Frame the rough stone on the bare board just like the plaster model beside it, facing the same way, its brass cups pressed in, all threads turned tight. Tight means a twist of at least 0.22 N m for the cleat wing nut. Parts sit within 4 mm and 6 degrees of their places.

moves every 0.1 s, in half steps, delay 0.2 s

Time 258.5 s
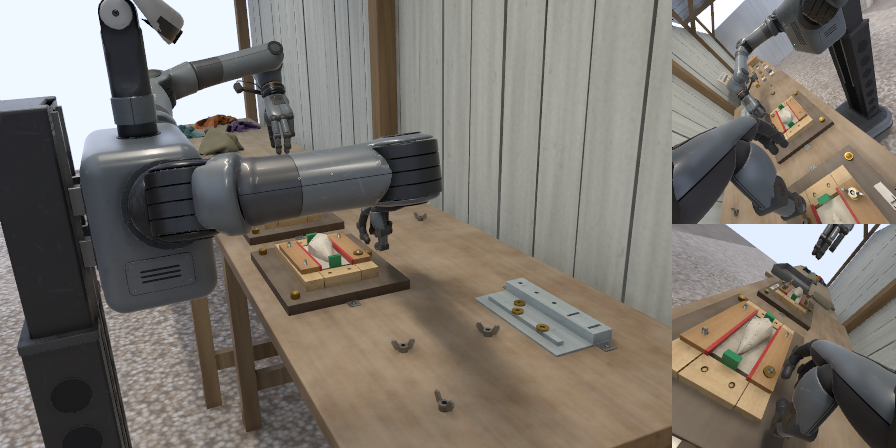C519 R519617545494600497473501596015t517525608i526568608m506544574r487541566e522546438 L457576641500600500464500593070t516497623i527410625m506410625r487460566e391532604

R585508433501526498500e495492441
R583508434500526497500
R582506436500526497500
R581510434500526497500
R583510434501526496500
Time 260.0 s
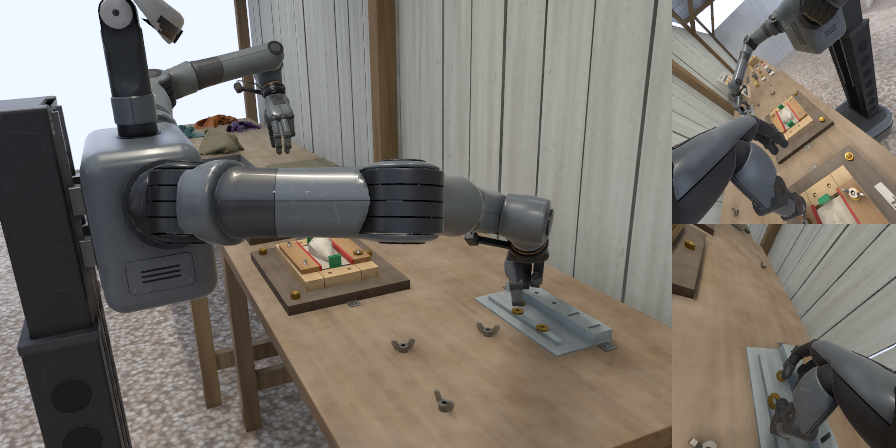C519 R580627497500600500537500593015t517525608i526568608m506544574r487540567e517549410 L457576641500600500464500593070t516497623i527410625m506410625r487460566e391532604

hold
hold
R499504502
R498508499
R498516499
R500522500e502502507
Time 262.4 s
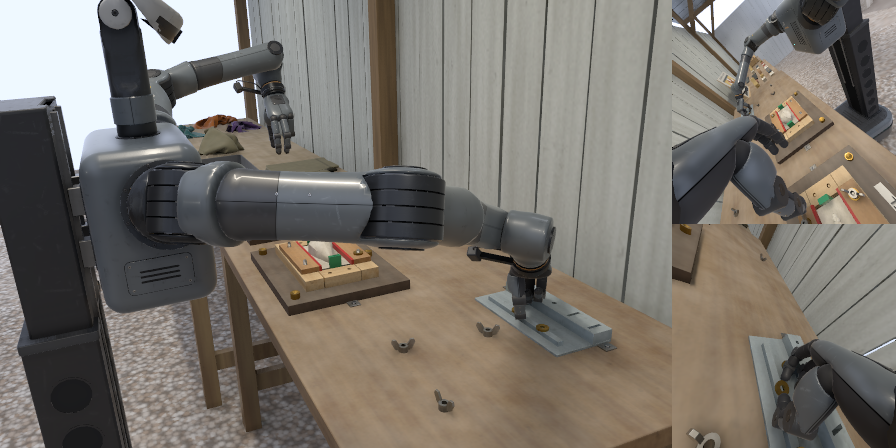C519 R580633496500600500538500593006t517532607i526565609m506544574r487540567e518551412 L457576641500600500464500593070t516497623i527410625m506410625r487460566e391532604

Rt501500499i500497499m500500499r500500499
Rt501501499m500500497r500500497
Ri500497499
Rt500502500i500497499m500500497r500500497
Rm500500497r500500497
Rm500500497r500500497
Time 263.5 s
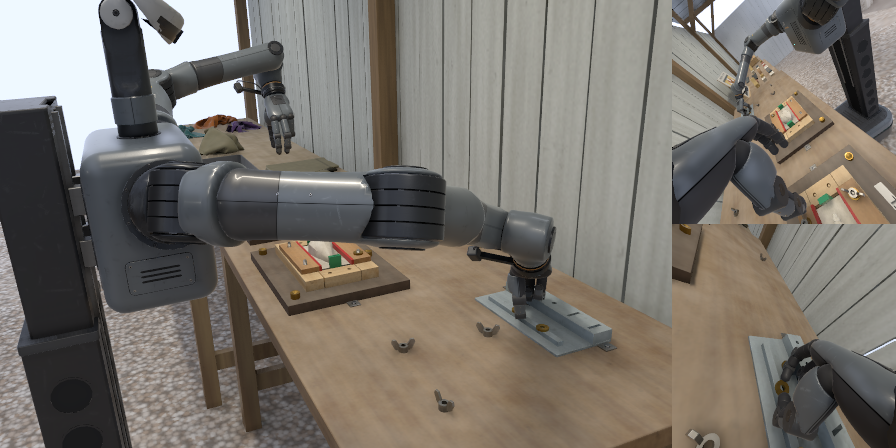C519 R580633496500600500538500593005t517532607i525563608m506544567r487541559e518551412 L457576641500600500464500593070t516497623i527410625m506410625r487460566e391532604

R473472527500494500500i500499500r500501500
R456476547500492500500m500500501r500501501
R443480559500490500500i500498500
R432480569500488500500t500502499r500500501e506482524
R428484570500488500500e508484530
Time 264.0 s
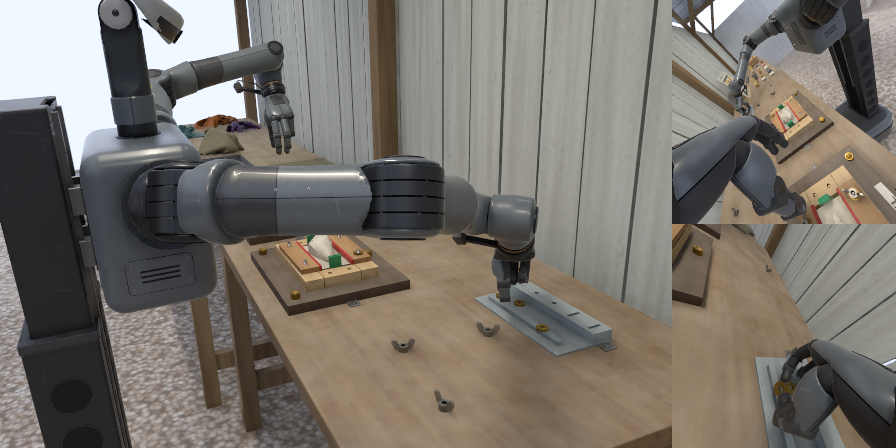C519 R571626506500600500533500595005t517532607i525563609m506544567r487542559e518548413 L457576641500600500464500593070t516497623i527410625m506410625r487460566e391532604

R429484573500486500500t500503499e509490533
R429484573500486500500e509492539
R427486572500488500500i500497498e508492540
R427486572500488500500
R430484572502486501500m500500499
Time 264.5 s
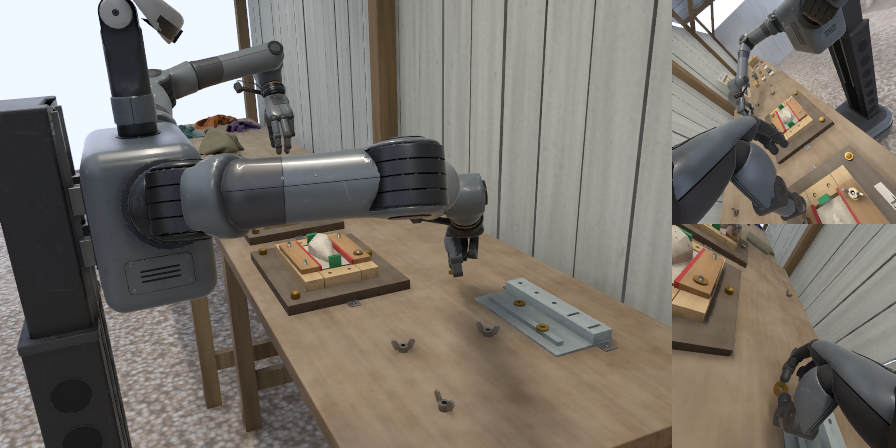C519 R551622526500600500521500598005t517532607i525563609m506544567r487542559e520544422 L457576641500600500464500593070t516497623i527410625m506410625r487460566e391532604

R429482573502486501500i500497499r500500499
R427484572500488500500
R427484572500488500500e501492561
R429484573502486501500t501504499
R429484573502486501500
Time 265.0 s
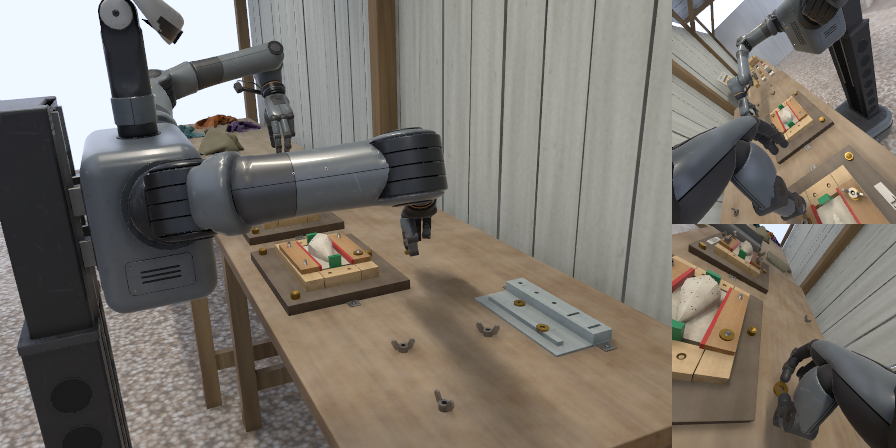C519 R531618546500600500508500600005t517532607i525562609m506544566r487542559e521544437 L457576641500600500464500593070t516497623i527410625m506410625r487460566e391532604

R429484573500488500500m500500499
R430484572500488500500e488496568
R428484570500488500500e483494574
R430486569501488498500e480498571
R431488570503488500500
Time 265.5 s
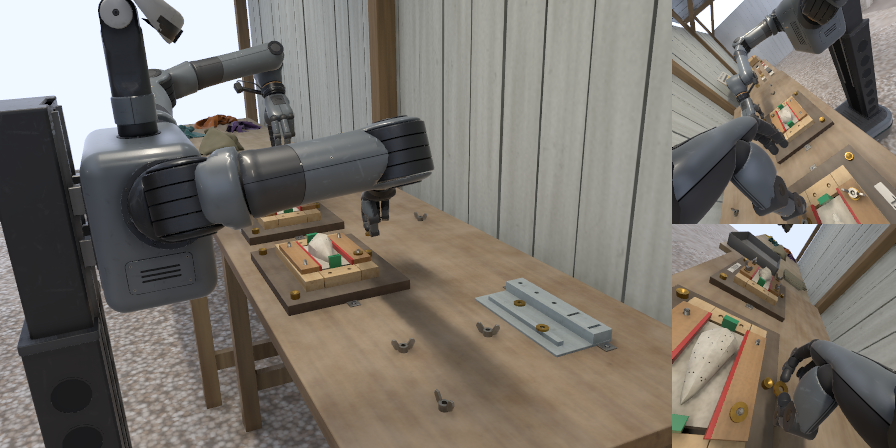C519 R512614566499600499496501600005t517532607i525563609m506544565r487542559e519543456 L457576641500600500464500593070t516497623i527410625m506410625r487460566e391532604

R441494558502488501500
R456506544500490500500
R474518528
R487524513
R496522502
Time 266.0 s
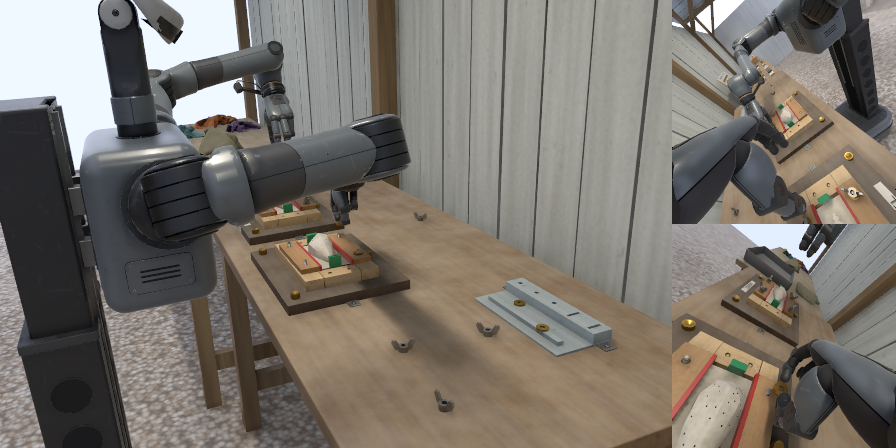C519 R498614581500600499487501599005t517532607i525563609m506544565r487542559e513546470 L457576641500600500464500593070t516497623i527410625m506410625r487460566e391532604

R500514500
hold
R500500500
hold
hold
R501500498500500503500
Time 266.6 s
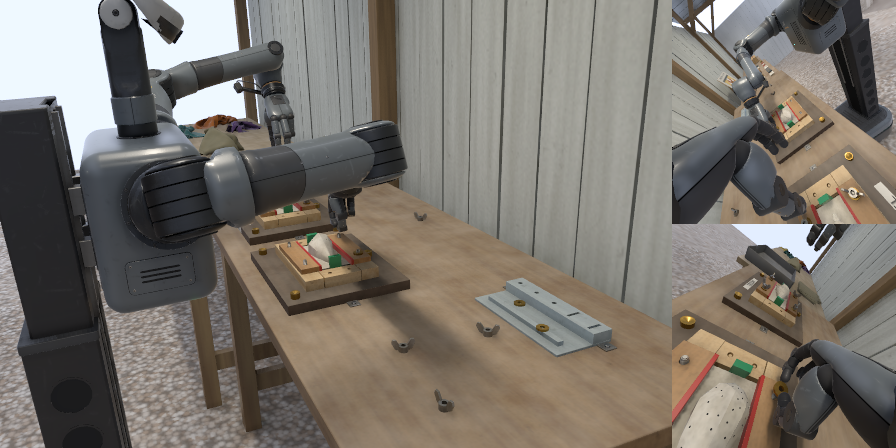C519 R497617581500600500487500599005t517532607i525563609m506544565r487542559e513548471 L457576641500600500464500593070t516497623i527410625m506410625r487460566e391532604

R503502497
R504504495501500506500
R504508495501500508500
R504514498502500507500
R501518498
R501516498499500502500e499504502
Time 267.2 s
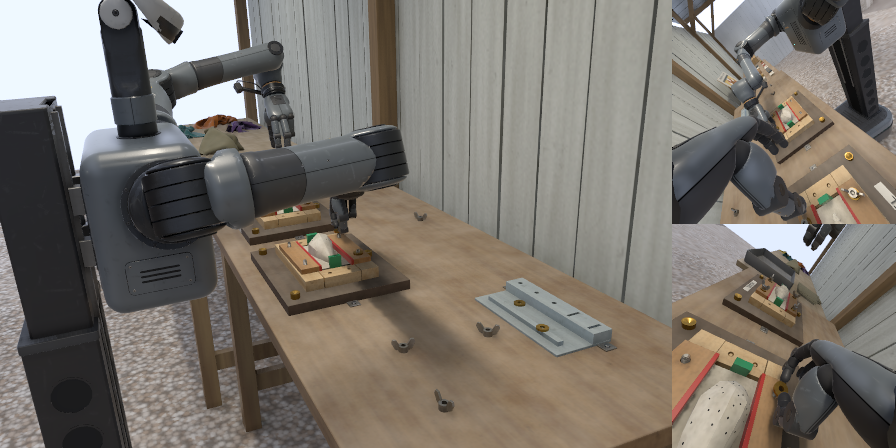C519 R498619581495600500487499599005t517532607i525563609m506544565r487542559e513550470 L457576641500600500464500593070t516497623i527410625m506410625r487460566e391532604

R500512500e499502502
R500506500e499498502
R500504500
hold
hold
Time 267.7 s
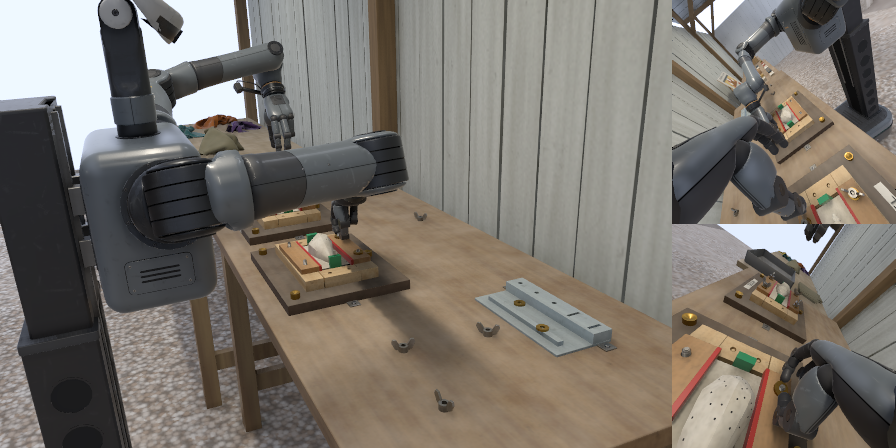C519 R498622581494600500487499599005t517532607i525563609m506544565r487542559e513551470 L457576641500600500464500593070t516497623i527410625m506410625r487460566e391532604

hold
Rt500502499i500498499
Rt500501500i500500501
R500500500t500499500i500501500
Rt500498500i500502500
Rt500497500i500503500
R500496500t500494501i500505500m500500503r500499503
R498486499t500494500m500500506r500499505
R498476499m500500506r500499505
R501468498m500500505r500499504
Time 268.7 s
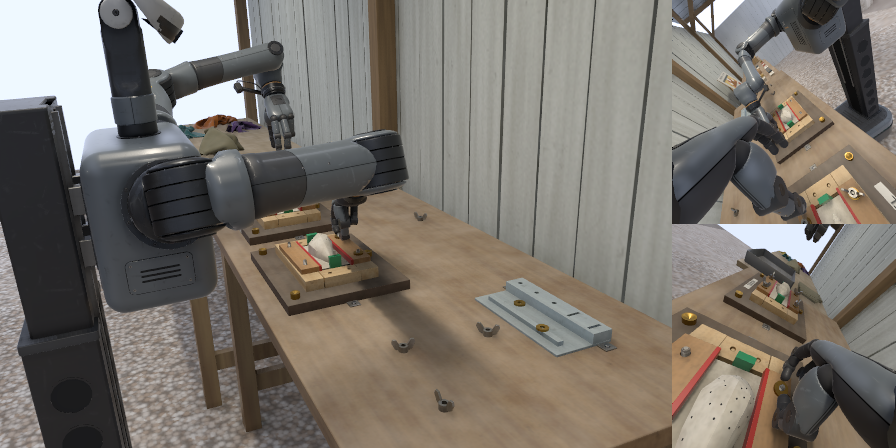C519 R498621581493600500487499599011t517527608i526567609m506544567r487541560e513550470 L457576641500600500464500593070t516497623i527410625m506410625r487460566e391532604

R505464494m500500504r500500503
R514468483500498500500
R524474471
R543488452500496500500m500500501r500500501
R554498438501494498500e523496438
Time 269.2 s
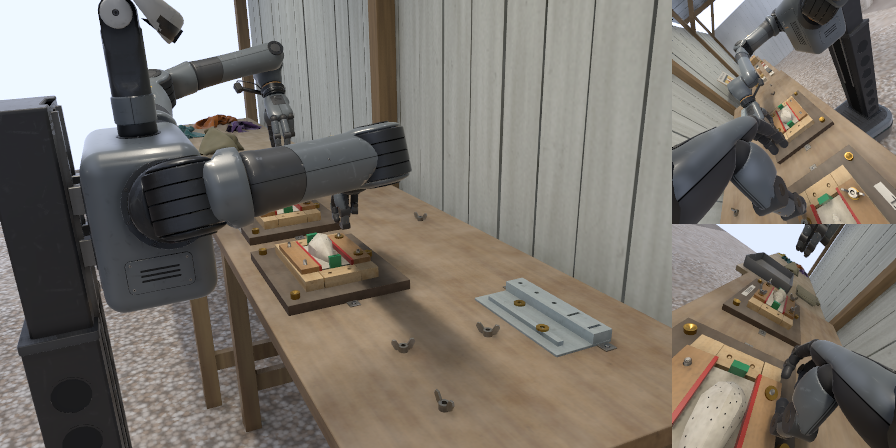C519 R500613578494600500486499599015t517525607i526568609m506544574r487541566e515547465 L457576641500600500464500593070t516497623i527410625m506410625r487460566e391532604

R563506430500494497500e521500434
R567510426498494499500e518504432
R567512423500494500500
R568510424498494499500
R567510423498494499500
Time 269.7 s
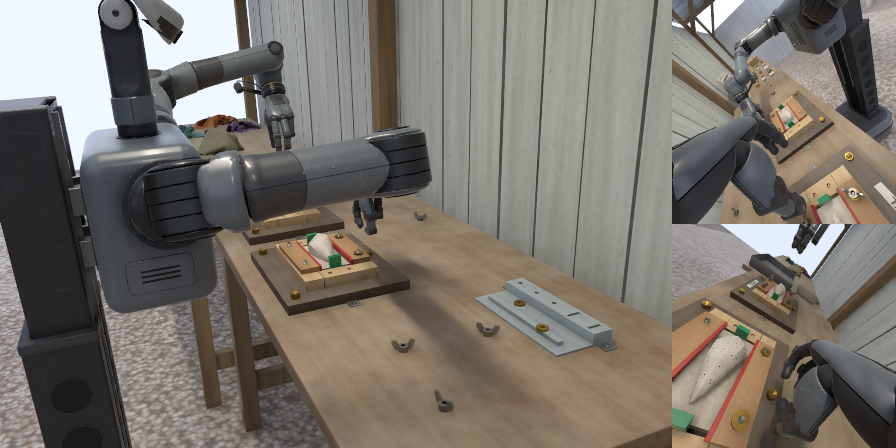C519 R516613560495600501481499598015t517525607i526568609m506544575r487540567e521548447 L457576641500600500464500593070t516497623i527410625m506410625r487460566e391532604

R568510424498494499500e503510440
R568512424498494499500e499508442
R567510423498496499500e498508446
R567510423498494499500e498514452
R568510424498494499500e497516456
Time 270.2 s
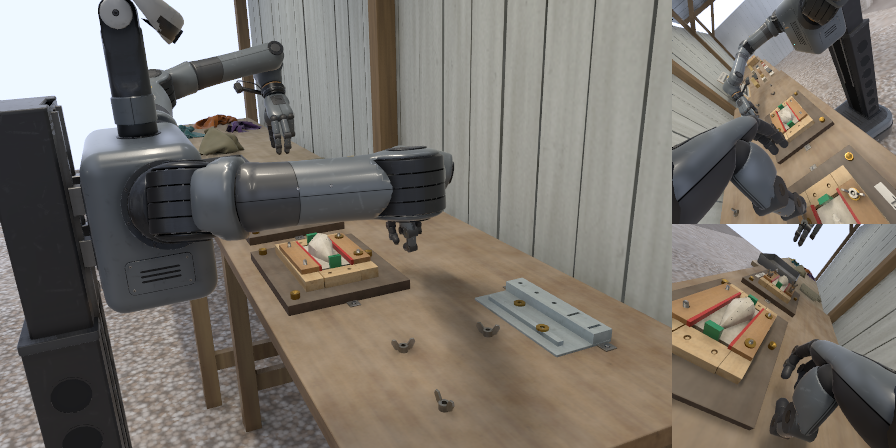C519 R534617539496600500476499597015t517525607i526568609m506544575r487540567e522551430 L457576641500600500464500593070t516497623i527410625m506410625r487460566e391532604

R568512424500494500500e496510461
R567512423500494500500
R568510424500494497500
R567512423500494497500
R566512424498494499500
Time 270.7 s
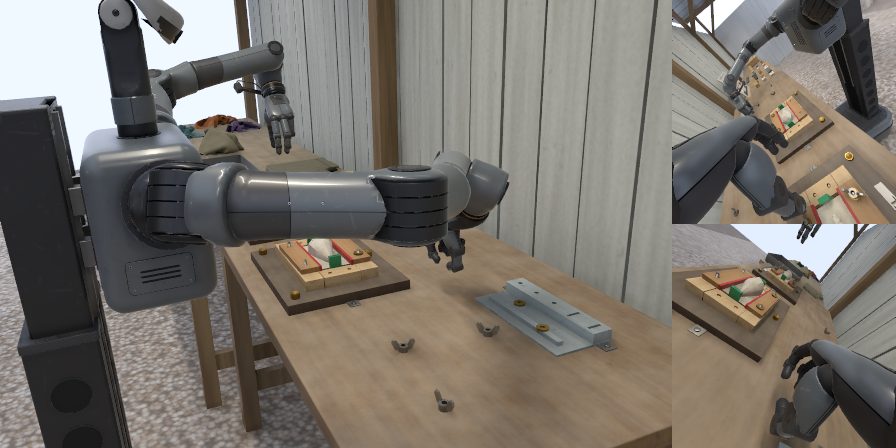C519 R553620518497600500471499596015t517525607i526568609m506544575r487540567e520555420 L457576641500600500464500593070t516497623i527410625m506410625r487460566e391532604

R568512424498494499500e498510493
R567514426498494499500e498506499
R566516424498494499500e501510506
R563518428500494500500e501514514
R559518432501496498500e503514518
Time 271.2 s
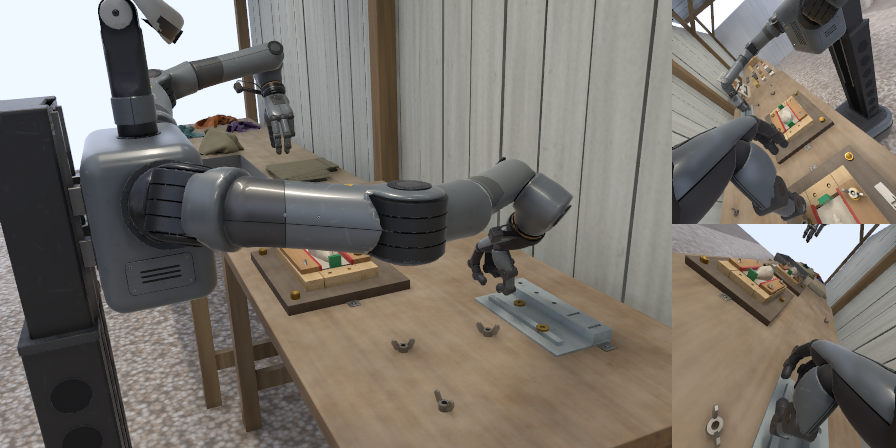C519 R572623497499600500465500594015t517525607i526568609m506544575r487540567e520558418 L457576641500600500464500593070t516497623i527410625m506410625r487460566e391532604

R550516446500496497500e504512524
R537512458e507508526
R521504478
R510500491
hold
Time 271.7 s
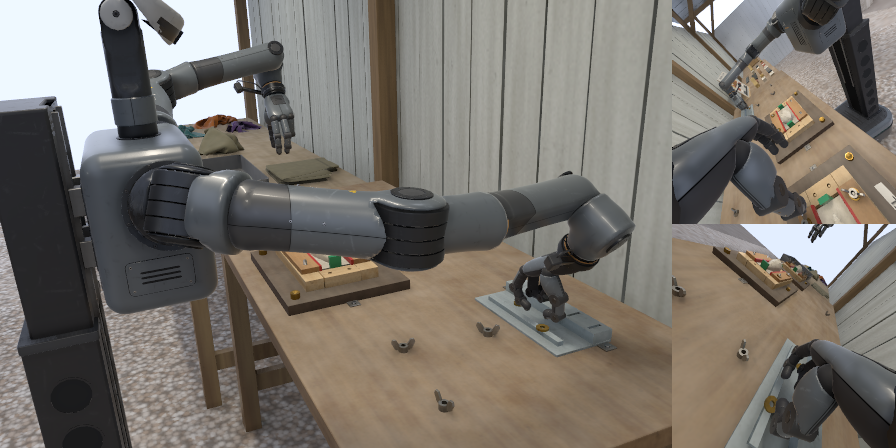C519 R585627481500600500462500592015t517525607i526568609m506544575r487540567e521561424 L457576641500600500464500593070t516497623i527410625m506410625r487460566e391532604

hold
hold
hold
R498504499500498500500
R498508499
R499516502
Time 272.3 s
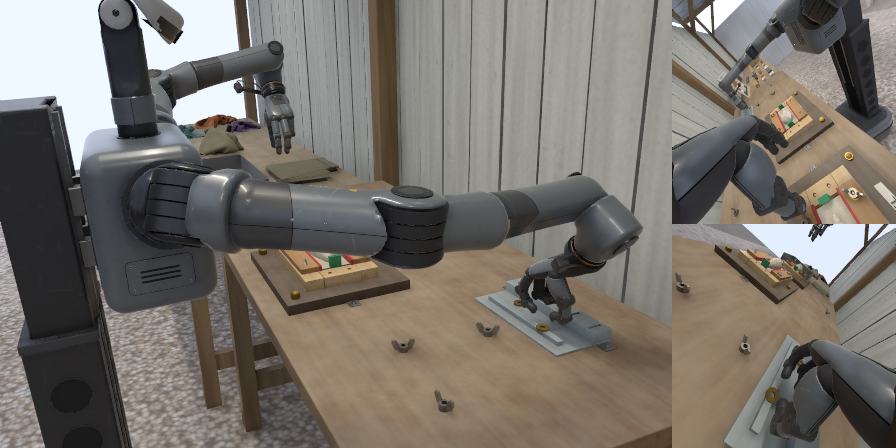C519 R586628481500600500461500592015t517525607i526568609m506544575r487540567e521561424 L457576641500600500464500593070t516497623i527410625m506410625r487460566e391532604

R499524502499500502500
R499526502
R500522500
R499512502
R500506500
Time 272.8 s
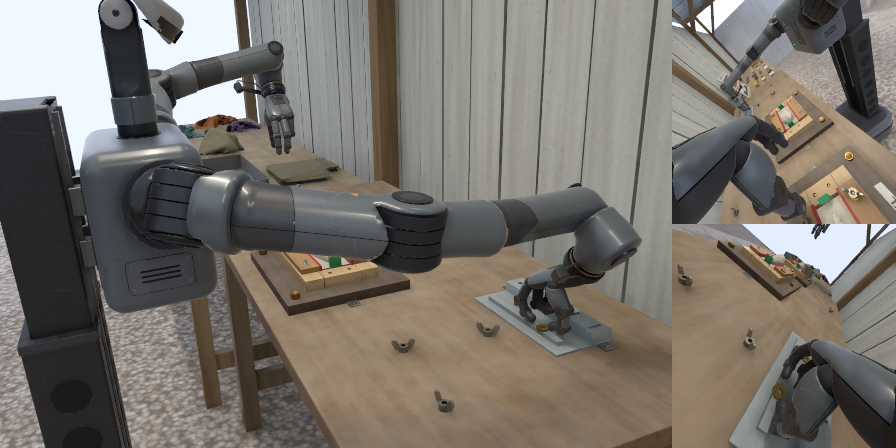C519 R586633481499600500461500592015t517525607i526568609m506544575r487540567e521564427 L457576641500600500464500593070t516497623i527410625m506410625r487460566e391532604

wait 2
Rt500500501
hold
Rt500502501i500498501
Rt500505500i499496500
Ri499495500
Ri499495500
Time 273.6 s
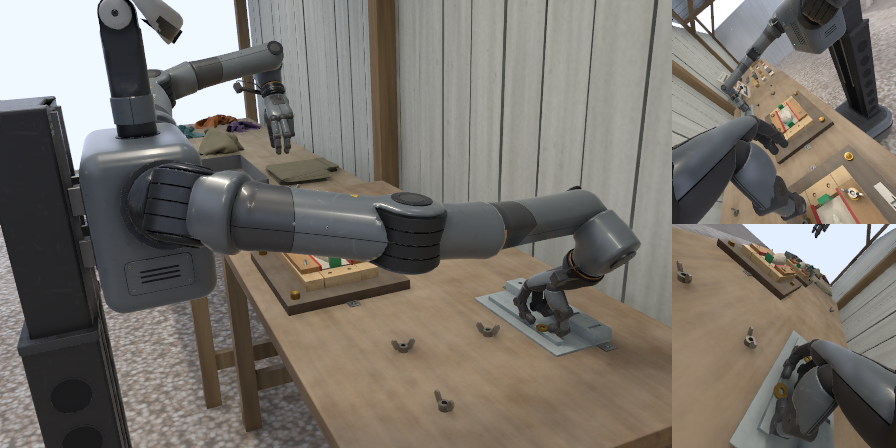C519 R586633481500600500461500592014t517525607i526567609m506544575r487540567e521564427 L457576641500600500464500593070t516497623i527410625m506410625r487460566e391532604

Ri499496500
Ri500496500
Rt500497500i500500501
Rt501500500i500499500m500500499r500500499
Rt501502499i500498499m500500497r500500497
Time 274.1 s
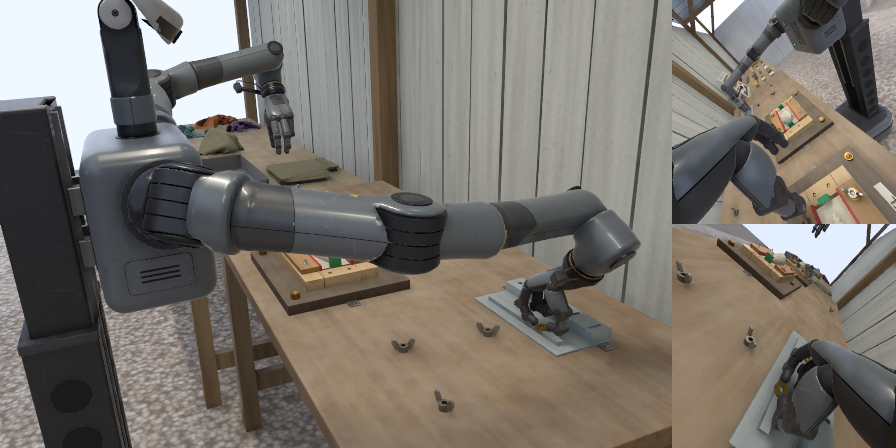C519 R586633481500600500461500592007t517529607i525561609m506544575r487540567e521564427 L457576641500600500464500593070t516497623i527410625m506410625r487460566e391532604

Ri500497499
R500504497t500503500i500496499m500500497r500500497
Rm500500497r500500497
R500502497m500500497r500500497
R500496497t500503499m500500497r500500497
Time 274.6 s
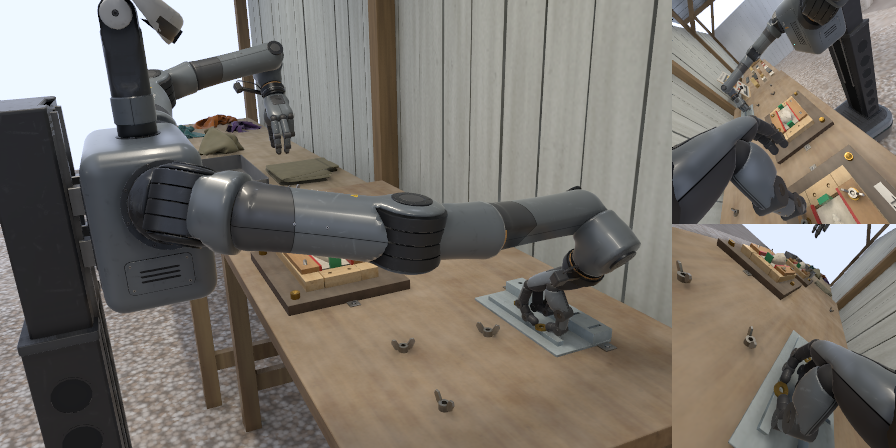C519 R586633481500600500461500592007t518529607i525561608m506544571r487541563e521564427 L457576641500600500464500593070t516497623i527410625m506410625r487460566e391532604

R498490499
R492480506t501504499i500496499m500500497r500501498
R480472517500502500500m500500497
R459472531500506500500r500501499
R440474544500508500500t501505498i500496498r500501499e489474444
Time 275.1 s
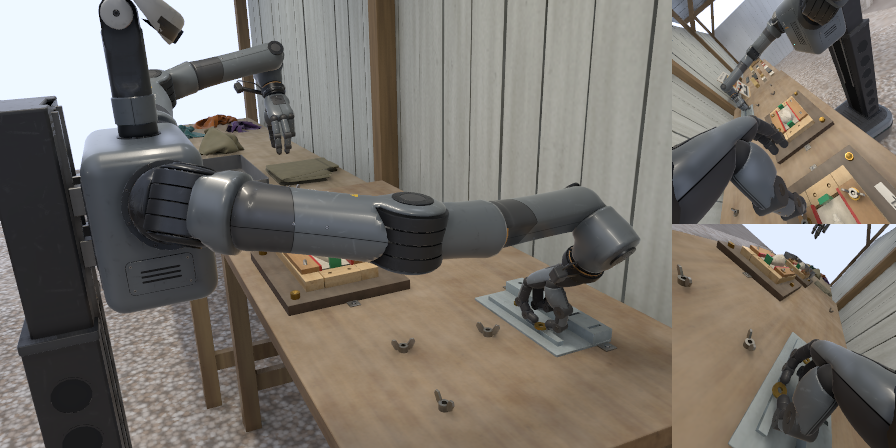C519 R584630482500600499461500592006t517529607i525560609m506544567r487541559e520562423 L457576641500600500464500593070t516497623i527410625m506410625r487460566e391532604

R428478552500510500500t500505498e490472453
R422480560502510501500e491476464
R418482561502510501500
R419482560500510500500
R420480561501510498500
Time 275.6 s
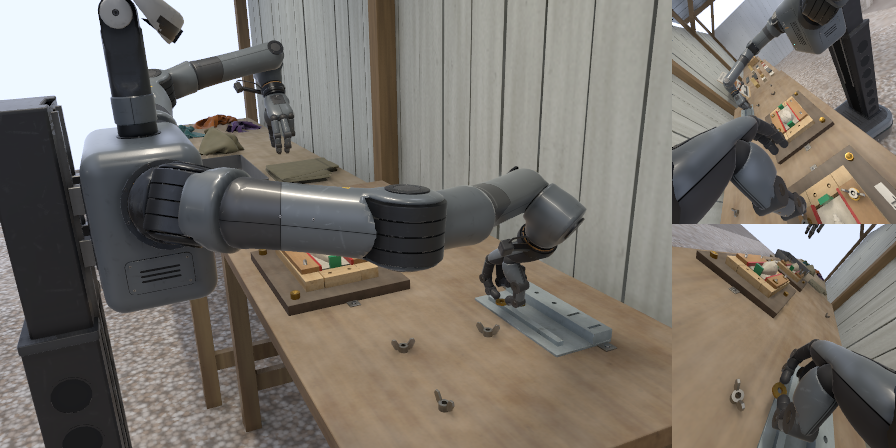C519 R566624495499600499469500595006t517529608i525560609m506544565r487542558e518556411 L457576641500600500464500593070t516497623i527410625m506410625r487460566e391532604

R419482560503510500500
R419482560502510501500e500474503
R420482561500510500500
R420482561500510500500
R419484560500510500500
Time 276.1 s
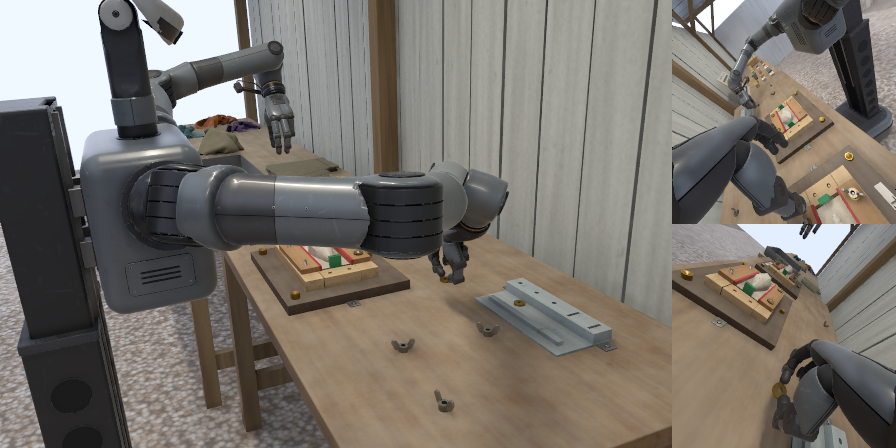C519 R544619512500600500479500598006t517529608i525560609m506544565r487542558e518549411 L457576641500600500464500593070t516497623i527410625m506410625r487460566e391531604

R420482561500510500500
R420482561502510501500e509482539
R419482560502512501500
R419482560502512501500
R419480560502510501500
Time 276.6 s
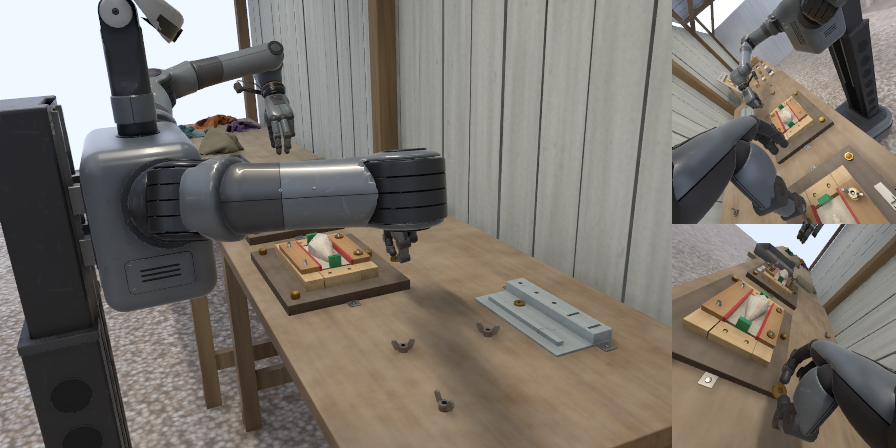C519 R522614529500600499488501599006t517529608i525560609m506544565r487542558e520545420 L457576641500600500464500593070t516497623i527410625m506410625r487460566e391532604

R419482560500510500500
R420486561500512500500
R420490561502512501500
R420492561502510501500
R419496560500510500500e492508585
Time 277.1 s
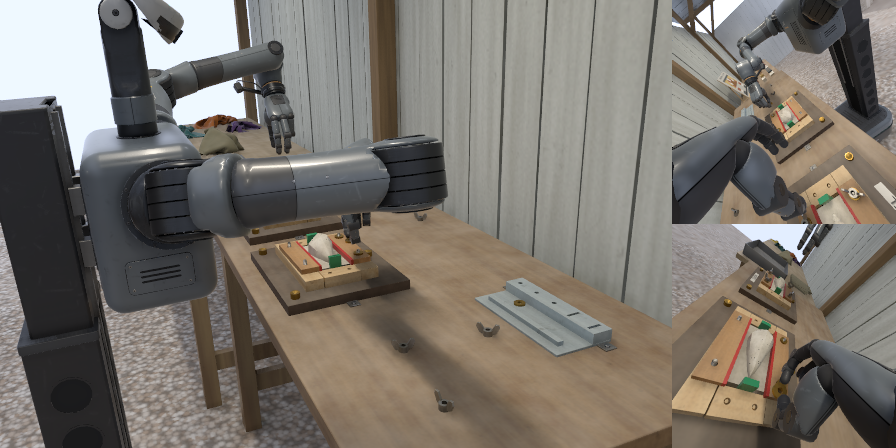C519 R499610546500600499499501600006t517529608i525560609m506544565r487542558e522547438 L457576641500600500464500593070t516497623i527410625m506410625r487460566e391532604

R418500561501510498500e485506589
R420504558503510500500
R427514554502510501500
R436524548500508500500
R456530534500506500500
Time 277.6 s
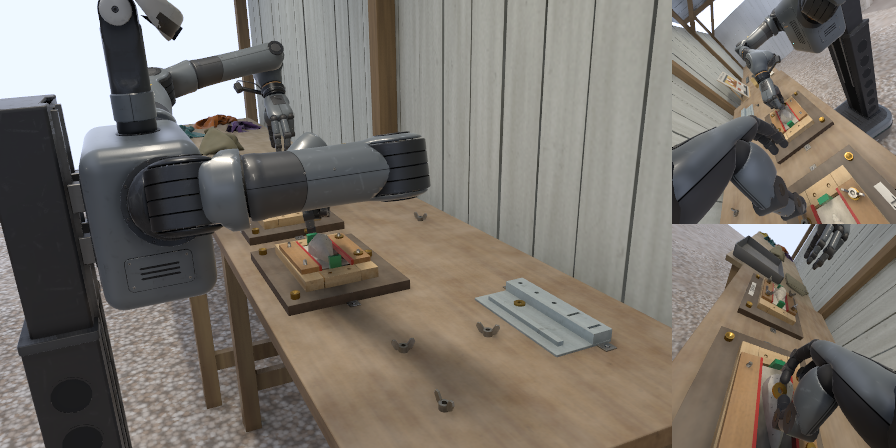C519 R477610563500600500508500600006t517529608i525560609m506544565r487542558e517551461 L457576641500600500464500593070t516497623i527410625m506410625r487460566e391531604

R473530519502504501500
R488522508
R496512502
hold
hold
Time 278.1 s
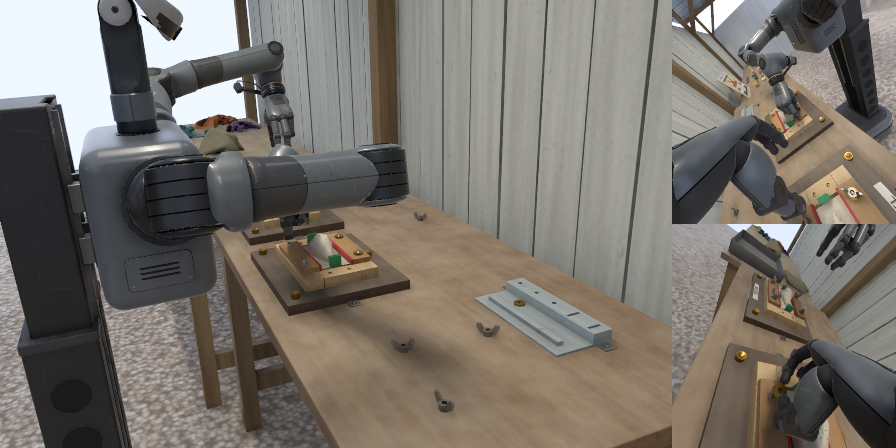C519 R468617570499600499512501599006t517529608i525560609m506544565r487542558e514556469 L457576641500600500464500593070t516497623i527410625m506410625r487460566e391531604

hold
R501500498
R501502498
R501506498
R500512500
R500516500
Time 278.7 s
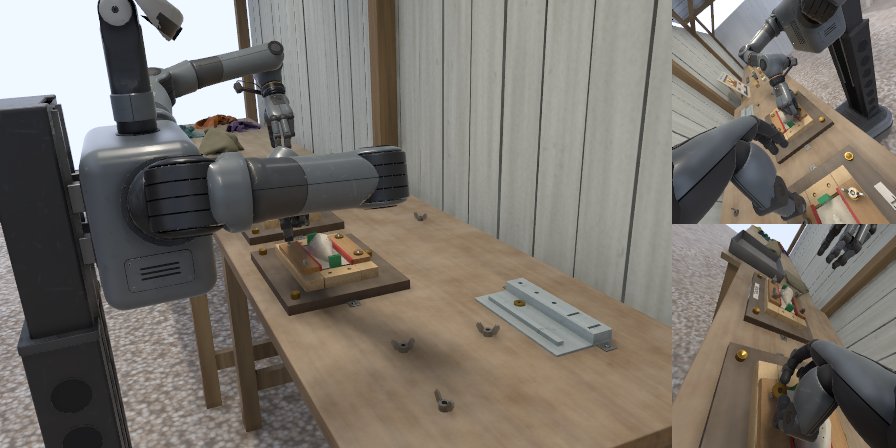C519 R469617570499600500512500599006t517529608i525560609m506544565r487542558e514557469 L457576641500600500464500593070t516497623i527410625m506410625r487460566e391531604

R500516500
R501514498
R501512498t502505499
R500508500
hold
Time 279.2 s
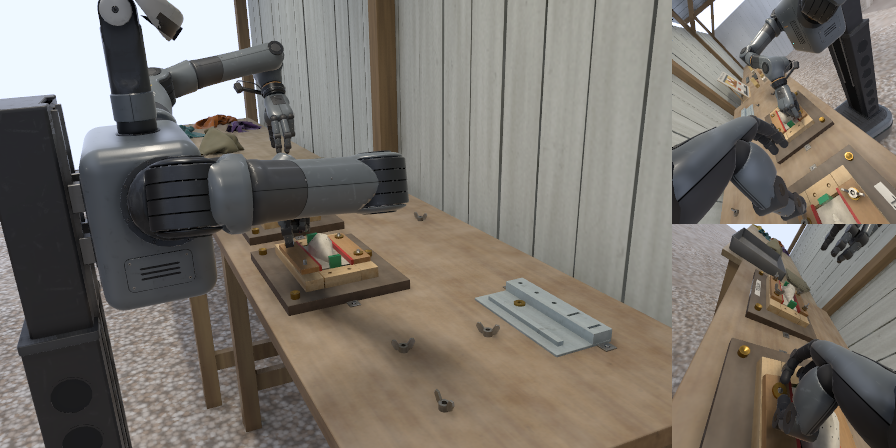C519 R469622570499600500512501599006t517529608i525560609m506544565r487542558e514559469 L457576641500600500464500593070t516497623i527410625m506410625r487460566e391531604

hold
Rt501504499
R500502500t500501500i500499500
Rt500499500i500501500
Rt500498500i500502500
R500500500t500497500i500503500
R500494500t500497500i500503500
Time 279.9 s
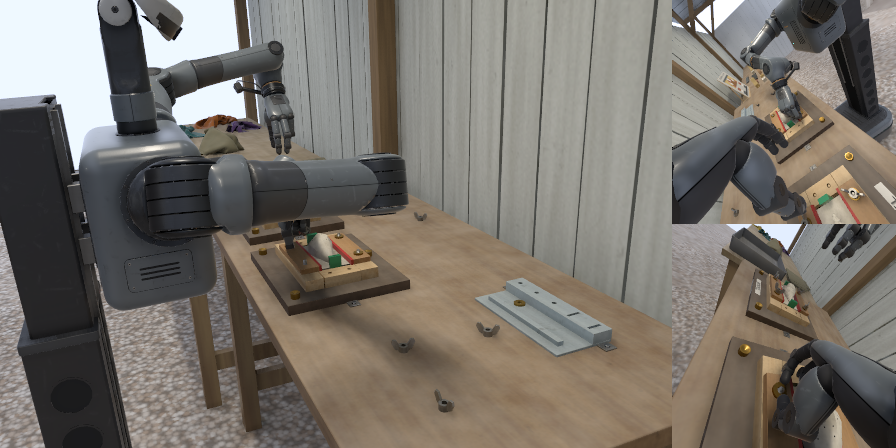C519 R469622570499600500512500599006t517529608i525560609m506544565r487542558e513559469 L457576641500600500464500593070t516497623i527410625m506410625r487460566e391531604

R501484498t500495500i500507500m500500502r500499502
R503476497501502498500t500497500m500500506r500499505
R511466493501508498500t500499500m500499507r500499505
R520462488500514500500m500500506r500499505
R531464482499520502500m500500504r500499504
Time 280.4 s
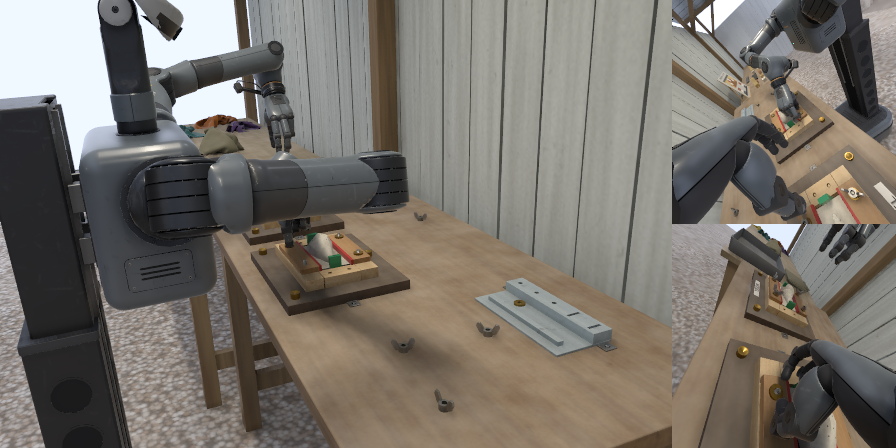C519 R469618569500600500513500599015t517524608i526568609m506544569r487541561e514557468 L457576641500600500464500593070t516497623i527410625m506410625r487460566e391531604

R543472476500528500500e512478476
R551482473500534500500e512484473
R554490470500536500500r500500501
R554496470500536500500
R557500469498538499500
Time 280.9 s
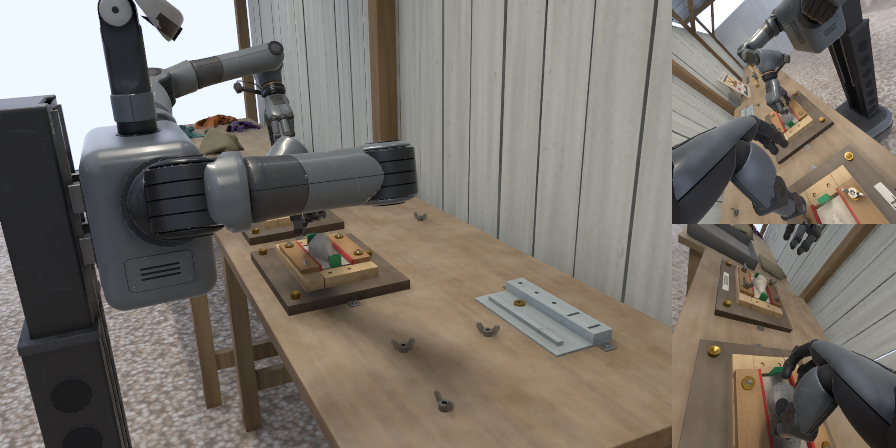C519 R480611564499600500538500593015t517524608i526568609m506543574r487540566e517553461 L457576641500600500464500593070t516497623i527410625m506410625r487460566e391530604

R557500469498538499500
R557500469500536500500
R557502469500536500500
R554502470500538500500e504496485
R555502468500538500500
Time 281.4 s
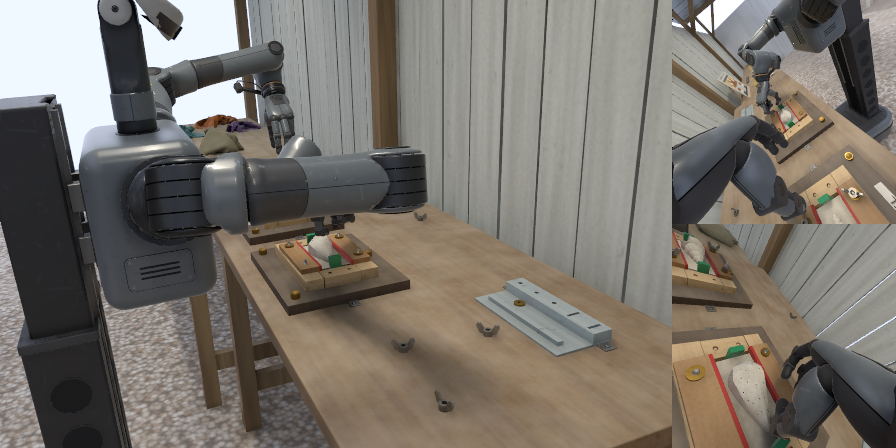C519 R496610555499600500568500574015t517524608i526568609m506543574r487540567e520555454 L457576641500600500464500593070t516497623i527410625m506410625r487460566e391531604

R557504469498536499500
R557508469498536499500
R557510469500538500500
R557510469500538500500
R554510470500538500500
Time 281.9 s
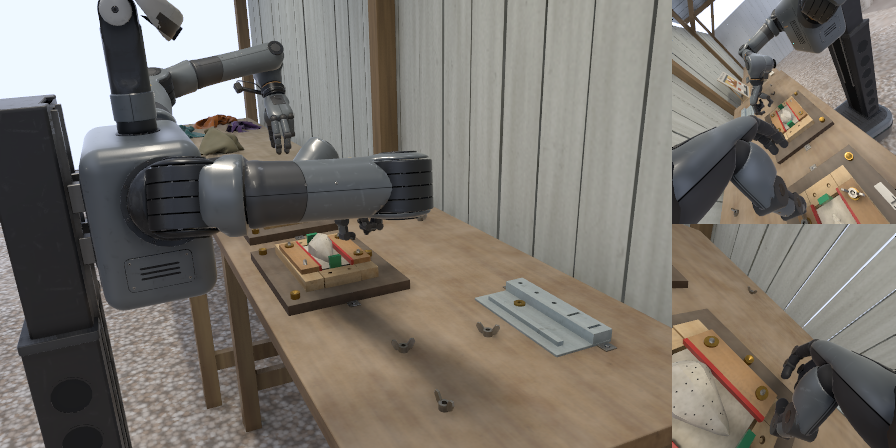C519 R511612547500600500589500545015t517524608i526568609m506543574r487540567e521556449 L457576641500600500464500593070t516497623i527410625m506410625r487460566e391531604

R555510468498538499500e501504493
R557512469498536499500e501500496
R557512469500536500500e501502496
R556510471500536500500
R557510469500538500500
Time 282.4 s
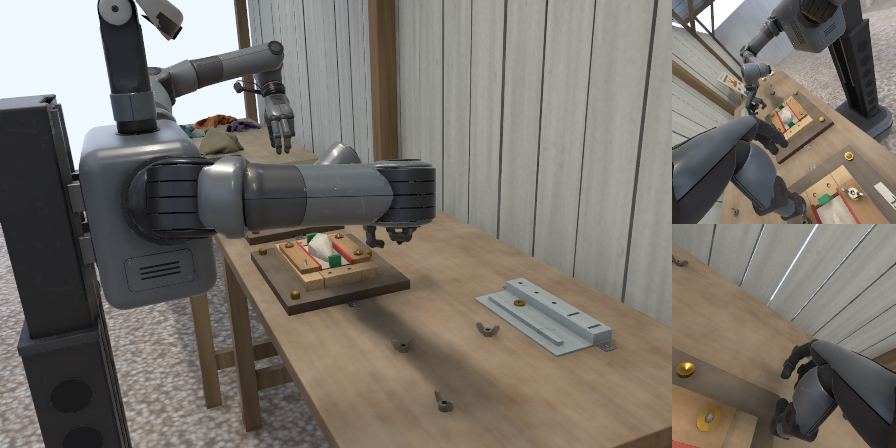C519 R527615538500600500599500511015t517524608i526568609m506543574r487540567e521557446 L457576641500600500464500593070t516497623i527410625m506410625r487460566e391531604

R555512468500538500500
R554512470500536500500
R556512471500536500500
R557512469498538499500
R557510469498538499500e498504509
